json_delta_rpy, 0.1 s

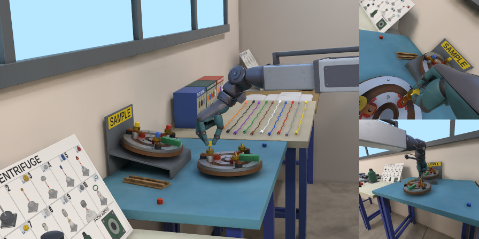R 729 -188 950, 0 0 -100, 94 34 0, 8, tips 15 35 122, 24 58 122, 5 58 122, -7 29 64, -17 31 57. Base. Camera 368 1379 1369, 28 -94 -21, -96 -27 -4

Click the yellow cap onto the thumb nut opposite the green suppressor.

{"arm": {"position": {"x": 0.2, "y": 0.2, "z": -0.9}, "rotation": {"roll": 0.3, "pitch": 0.0, "yaw": 0.0}, "grip": 0.00}}
